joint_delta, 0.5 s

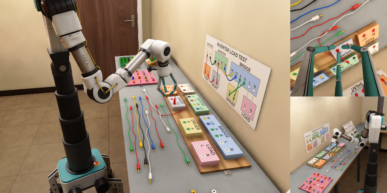R joints 10 13 -8 113 21 -105 0, 523 -238 114, 24 14 -96, 93 25 27, 25, tips 0 -19 200, 16 9 199, -16 10 199. Torso joints 524. Base. Camera -107 -1194 703, 40 79 -47, 89 -46 -2

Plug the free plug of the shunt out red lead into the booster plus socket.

R438460578461580532515501t500500500i500500500m500500500 B500500500
